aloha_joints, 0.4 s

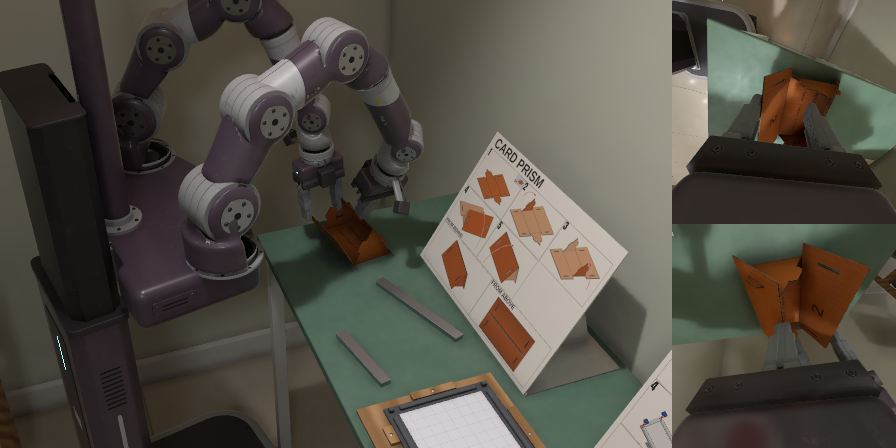R joints -6 31 25 95 41 42 -119, 425 -53 93, -13 43 -89, -99 -4 12, 0. L joints -30 27 18 113 -5 18 -58, 369 17 79, 6 -1 -100, 100 -4 6, 60. Torso joints 692. Base. Camera -374 -1266 1058, 43 70 -57, 85 -52 -1
[-0.524, 0.476, 0.323, 1.978, -0.086, 0.308, -1.009, 0.64, -0.101, 0.536, 0.443, 1.652, 0.717, 0.740, -2.076, 0.00, 0.692, 0.000, 0.000, 0.000]

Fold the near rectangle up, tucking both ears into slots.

[-0.494, 0.497, 0.290, 1.911, -0.127, 0.345, -1.004, 0.63, -0.104, 0.549, 0.450, 1.647, 0.724, 0.734, -2.082, 0.00, 0.692, 0.000, 0.000, 0.000]
